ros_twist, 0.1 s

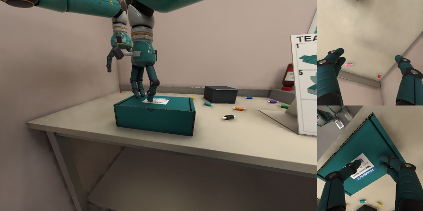R 484 201 87, 1 1 -100, 49 87 1, 43, tips 0 -30 146, 12 29 146, -12 31 147. L 635 395 167, 5 4 -100, -51 86 0, 119, tips 0 69 146, 12 -68 147, -12 -68 147. Base. Head 22 19. Camera 191 35 163, 88 35 -32, 37 -93 0

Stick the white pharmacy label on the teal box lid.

right_twist: {linear: {x: 0.013, y: -0.088, z: -0.002}, angular: {x: 0.00, y: 0.00, z: 0.00}}
right_gripper: {position: 0.043}
right_thumb: {thumb_x: 0.000, thumb_y: 0.000, thumb_z: 0.000}
right_index: {index_x: 0.000, index_y: 0.000, index_z: 0.000}
right_middle: {middle_x: 0.000, middle_y: 0.000, middle_z: 0.000}
left_twist: {linear: {x: 0.000, y: 0.000, z: 0.000}, angular: {x: 0.00, y: 0.00, z: 0.00}}
left_gripper: {position: 0.119}
left_thumb: {thumb_x: 0.000, thumb_y: 0.000, thumb_z: 0.000}
left_index: {index_x: 0.000, index_y: 0.000, index_z: 0.000}
left_middle: {middle_x: 0.000, middle_y: 0.000, middle_z: 0.000}
cmd_vel: {linear: {x: 0.000, y: 0.000}, angular: {z: 0.00}}
head: {pan: 0.00, tilt: 0.00}
